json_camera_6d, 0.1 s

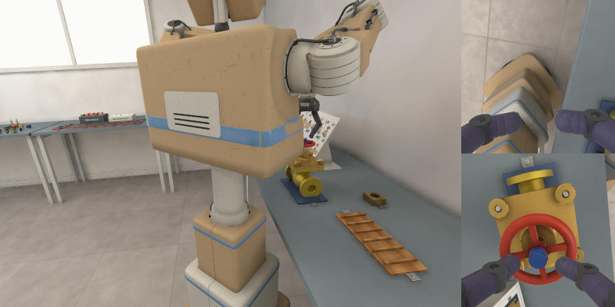R 296 -74 926, 5 94 34, -99 0 15, 30, tips 0 -24 146, 0 23 147. L -9 -184 1069, 5 94 33, 95 -15 29, 25, tips 0 21 130, 0 -20 131. Base. Camera 504, -5 -94 -34
{"right": {"position": [0.296, -0.074, 0.926], "rotation": [-0.136, 0.342, -0.930, -0.989, 0.003, 0.146], "gripper": 0.030, "thumb": [0.000, -0.024, 0.146], "index": [0.000, 0.023, 0.147]}, "left": {"position": [-0.009, -0.184, 1.069], "rotation": [-0.318, -0.302, 0.899, 0.947, -0.149, 0.285], "gripper": 0.025, "thumb": [0.000, 0.021, 0.130], "index": [0.000, -0.020, 0.131]}, "base": [0.000, 0.000, 0.000]}

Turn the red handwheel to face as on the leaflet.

{"right": {"position": [0.296, -0.074, 0.926], "rotation": [0.280, 0.311, -0.908, -0.959, 0.142, -0.247], "gripper": 0.030, "thumb": [0.000, -0.024, 0.146], "index": [0.000, 0.023, 0.146]}, "left": {"position": [-0.009, -0.184, 1.069], "rotation": [-0.318, -0.302, 0.898, 0.947, -0.148, 0.285], "gripper": 0.025, "thumb": [0.000, 0.022, 0.130], "index": [0.000, -0.020, 0.130]}, "base": [0.000, 0.000, 0.000]}
